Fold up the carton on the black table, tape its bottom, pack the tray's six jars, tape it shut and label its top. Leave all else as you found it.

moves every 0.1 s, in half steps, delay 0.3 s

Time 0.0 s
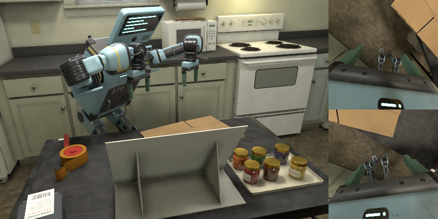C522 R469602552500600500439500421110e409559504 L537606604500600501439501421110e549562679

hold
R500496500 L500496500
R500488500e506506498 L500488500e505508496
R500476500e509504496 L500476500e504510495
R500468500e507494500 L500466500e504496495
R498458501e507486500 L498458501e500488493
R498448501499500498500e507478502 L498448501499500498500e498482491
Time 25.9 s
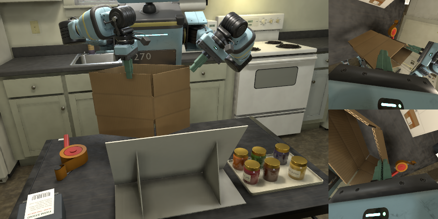C522 R469562485502600508476509403003e406522525 L526556484430571496429430493000e587559547

L492490486498502501500
L499498496498500501500
L499498498
hold
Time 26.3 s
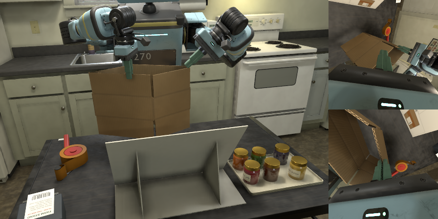C522 R469562485502600508477508403003e406522525 L520550475426567499433426498000e578552540

hold
R500522500 L500524500
R500548500 L501550502
R500560500 L500560500
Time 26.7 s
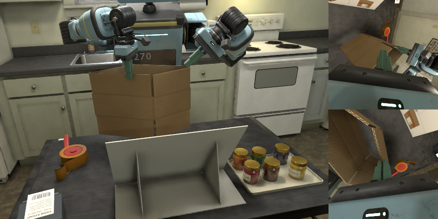C522 R469562485502600508477508403003e406522525 L520549475426567498433426499000e578551540

R500554500 L502554499
R498552501 L500552500
R498548501 L500550500
R501532502 L500532500
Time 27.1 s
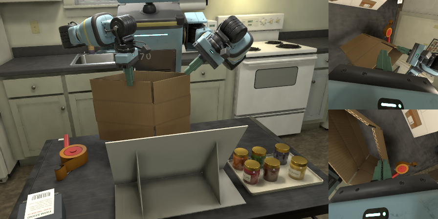C522 R469570485502600508477508403003e405527525 L520558475426567498433426499000e579557542

R501512502 L500514500
R501502502
hold
hold
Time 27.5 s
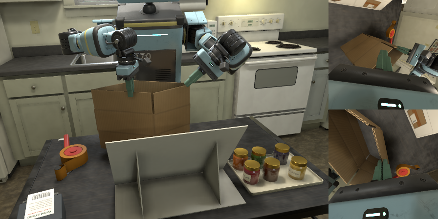C522 R469580485502600508477508403003e404532525 L520568475426567498433426499000e579562544

hold
R500498500 L481532521500504500500
R500496500 L460562544500508500500
R500498500501500502500e504490499 L455568550501508502500e497562527
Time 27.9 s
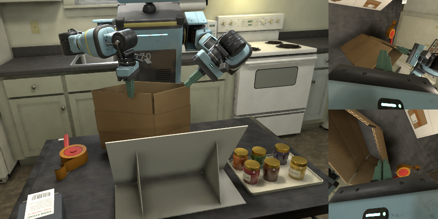C522 R469580485502600508477508403003e404533525 L520568475426567498433426499000e579562544

L459554545500508500500
L459536542500508500500
L459514538501510502500
R500498500 L453502534501516502500
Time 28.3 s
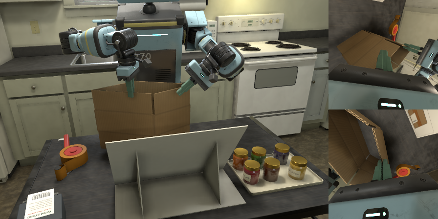C522 R469580485501600508477509403003e404532525 L512580483425567502433425502000e580571548

L448500534501520504500
R503500500502502499500 L445500530501522504500
R503500500 L446502528501520504500
L445502520
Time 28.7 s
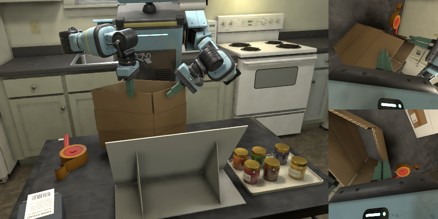C522 R469580485501600509477508403003e405531525 L503583491426566510434425508000e577576549

L449506515500504500500
L451510514
L453516514
R503500500 L464522529
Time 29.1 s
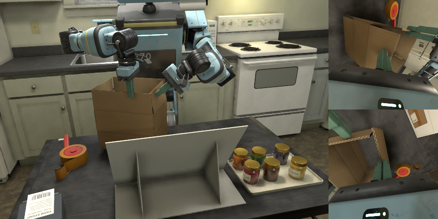C522 R469580485501600509477509403003e405531525 L491583496426564518438423515000e570577547

R502502499 L477524547
R503504498 L490522560
L496520562e518538534
R502502496 L498520558500500497500
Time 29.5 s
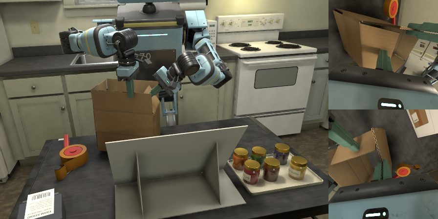C522 R468580485501600510478510403003e405531525 L483587501426565518437424515000e567579547

R499502496 L497518550500500493500
L491508532500502493500
L485496516501502494522
L480488507501500494500
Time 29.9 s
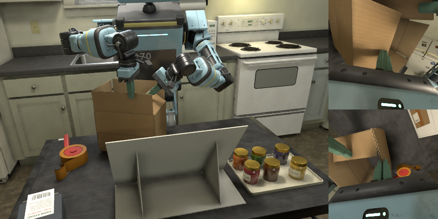C522 R469581486501599510478510403003e405532525 L482591513426566517436425516000e570586554

L480486507501500494540
L482486506499500496531
L482484506499500496538
L484486505
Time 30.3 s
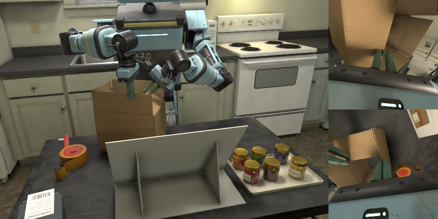C522 R469582485501600510477510403003e405532525 L478589516430569517433428517020e569586553

L484488505499500496532
L484486505500500497500
R500498497 L485488506502500499531
L491492504
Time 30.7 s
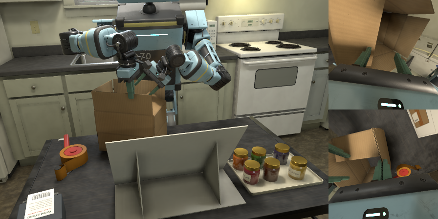C522 R469582485501600509477509403003e405532525 L474585517431571516431430517072e566583550

hold
L502504499
hold
hold
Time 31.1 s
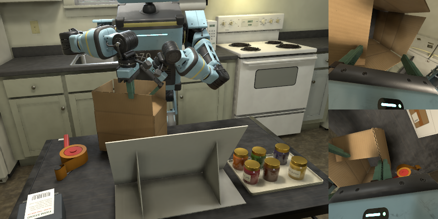C522 R469582485501600510477510403003e405532525 L471582518432572516430430518109e563581548

hold
R500498500497500500522
hold
R500500500500502500500
hold
R500474500
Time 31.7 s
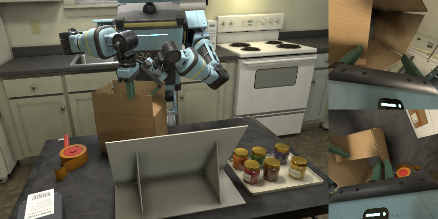C522 R469581485501600508477508403017e405532525 L471583518432572516430430518110e563581548

R498426501
R487414512504510495500
R470448530508530487500
R454484542511546482500e412506525
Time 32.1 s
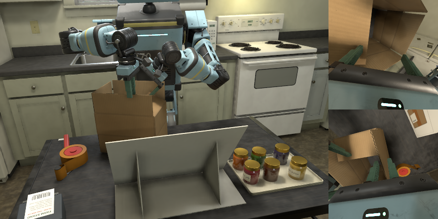C522 R469577485501600509476509403025e405531525 L471583518432572517430430517110e563581548

R446498548513554478500
R445502550513556478500
R445506550513556478500
R446504548513554478500
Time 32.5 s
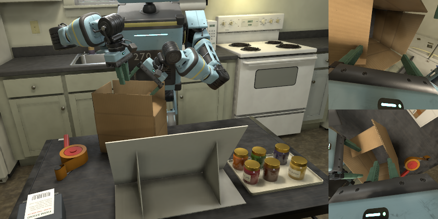C522 R461567492514598512454518413025e394528528 L471583518432572517430430517110e563581548

R444502546515554477500
R444502546515554477500e407514583
R444502546513554478500
R443502544513554478500
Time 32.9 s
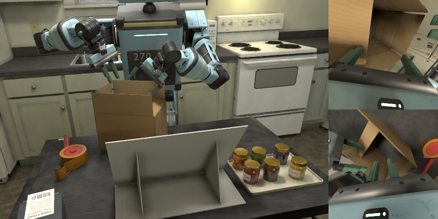C522 R449568502536593511427535441025e371533539 L471583518432572517430430517110e563581548

R443502544512554476500
R444504542513554478500
R444504542513554478500
R453516534511546482475
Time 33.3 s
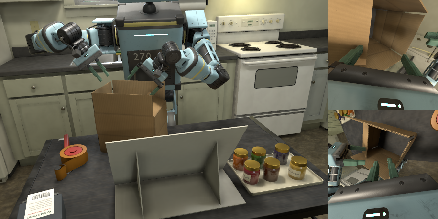C522 R436568512555584501418554479025e351536559 L471583518432572517430430517110e563581548

R466536525508530487500
R481556511504514495500
R492570503
R503572500500500500500
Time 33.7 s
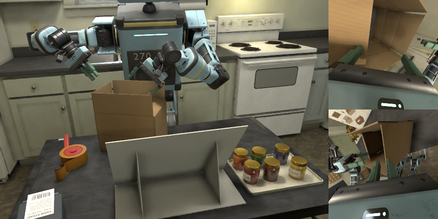C522 R425571520564575486426566514011e339536584 L471583518432572516430430517110e563581548

R508564497
R521546495
R537522490
R549508486
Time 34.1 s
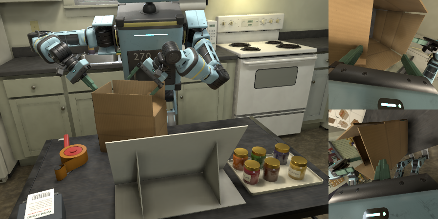C522 R424585521565574484428567518000e338538589 L471583518432572517430430517110e563581548

R551506485
R546512488e517506453 L496510501496500488500
R542522489e515508459 L485522503492500469500
R534528492 L478532504490500456500
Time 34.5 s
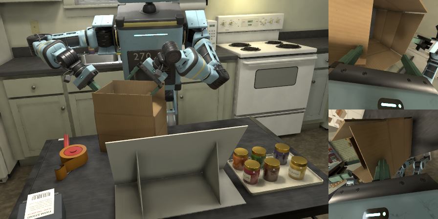C522 R433590519565574484428567518000e340541582 L471583518432572517430430517110e563581548

R524530495 L478540504490500456500
R516530498 L479544505489500461500
R512532499 L481546504490500463500
R507532500 L485548503491500464500e455468483
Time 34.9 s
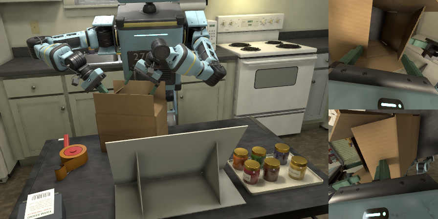C522 R441594517565574484428567517000e344543573 L469588519453587512415452521110e558575543

R503528498 L488550501491500467500e462468486
R500524497 L491552502493500470500e463474490
R499522498 L494552502494500472500e462476493
R489494498497500502500 L496538501495500479500e471478494
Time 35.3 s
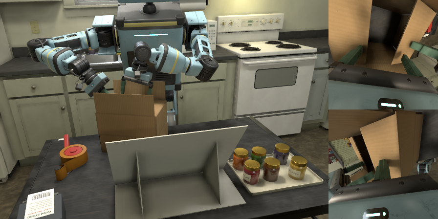C522 R443599517565574484428567517000e345546570 L466597519481598505405480524110e548567538

R470440500488500504500 L497520500
R456396498479500505500 L499508498499500498500
R452388496479500505500
R459408468472500506500
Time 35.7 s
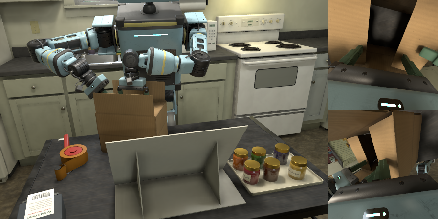C522 R442598516565574483428567516000e345546571 L465605520500600500403500524110e540561536

R471440424458498506500
R482462394448496506500
R488474382445496506500
R492484404456498505500e512502469
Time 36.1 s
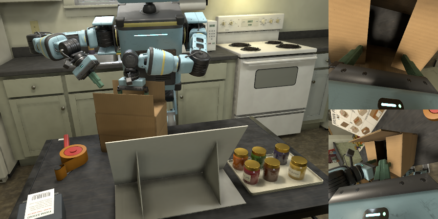C522 R432577511562571467425566502000e341539581 L465605520500600500403500524110e539561536

R496492444475500503500e505502484
R498496477e502502493
R498502494497500500500
hold
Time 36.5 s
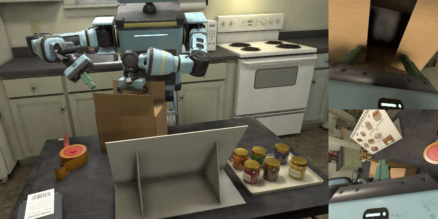C522 R431572490560558446423559478000e343540575 L465605520500600500403500524110e539561536

hold
hold
R519520499491498502500
R536538501484494505500
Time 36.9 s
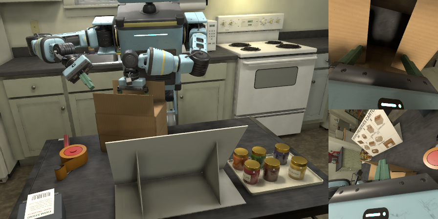C522 R430571488561557444423559476000e343540574 L465605520500600500403500524110e539561536

R532538516488494504500
R518528531
R510524540
R510530544
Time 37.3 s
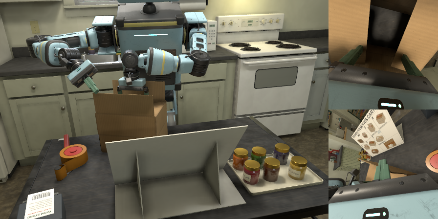C522 R435577489561554442422555470000e344542573 L465605520500600500403500524110e539561536

R509540543506500501500
R509548543512502499500
R509558538530504500500
R509556533549504499500
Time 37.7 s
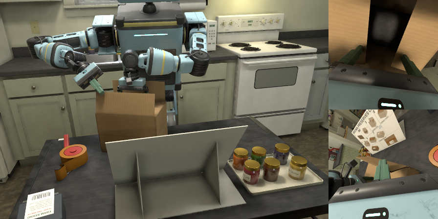C522 R438580497561553441423555469000e343543576 L465605520500600500403500524110e539561536

R509548528559504496500
R505546524563504498500
R504548519566502499500e522502452
R503548515562500499500 L500496497
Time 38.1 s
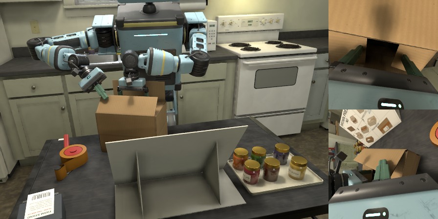C522 R439590505560565454423562486000e343545576 L465606520500600500403500524110e539561536

R504536509539500499500 L502452496e505450486
R503520508 L500404497e506402478
R502512506 L500384500e501392482
L498388504498500501460e500402490
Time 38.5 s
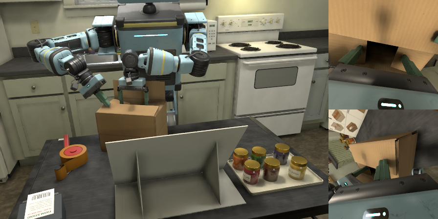C522 R440599508560578485423562514000e347546567 L465604520500600501403500525109e539561536

L491412512490512507500e506430495
L483442520481524514500
L476464525474532519500
L471472529468538521500
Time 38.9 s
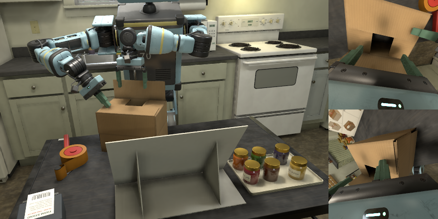C522 R440600508561578486423562515000e348546566 L464580520499600498403499525100e540540532

L469478533467542522500
L469480535466542525500
L469480535466540525500
L469484535467540522500
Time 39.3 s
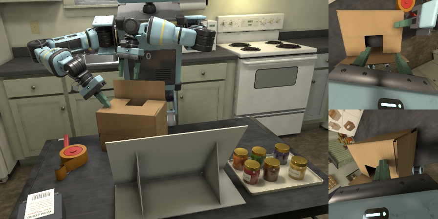C522 R440600508561578486423562515000e348546566 L459572527482596479414495550070e543534532

L473504530471534519500
L479530523481524514500
L489562508490514510500
L494580492
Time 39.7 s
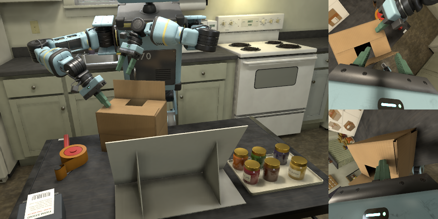C522 R440600508561578486423562515000e348546566 L452569535457584465434498575070e548535532

L493560470
L490528456
L490518450
L491524447
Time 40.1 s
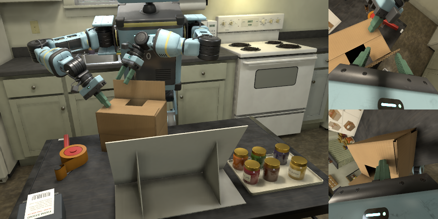C522 R440600508561578486423562516000e348546566 L449582535450578464441500581070e550544533

L491532447
L490534450
L492540456
L493544460
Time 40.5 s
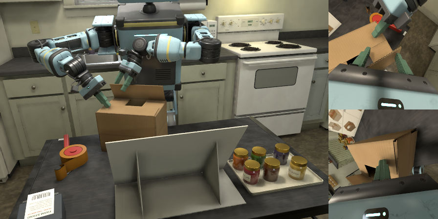C522 R440600508561578486423562515000e348546566 L447586525449578465442499581071e551546533

L496546468
L497542475e494528505
L500536483
L500530490
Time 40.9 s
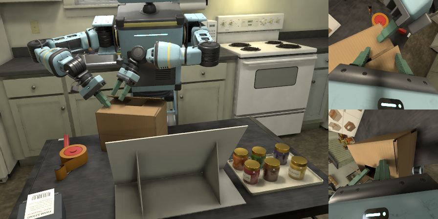C522 R440600508561578485423562515000e348546566 L445594517449578465442499581071e550550533

L501518492
L501516494
hold
hold
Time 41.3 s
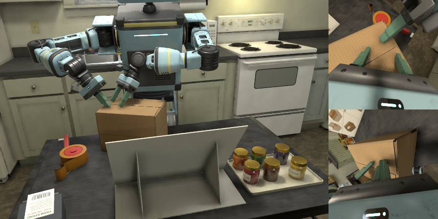C522 R440600508561578485423562515000e348546566 L445600515449578464442499581070e550555534

R463490515
R428474521502498503540
R415486506485494513540 L502516496502498496500
R418516493468488524540
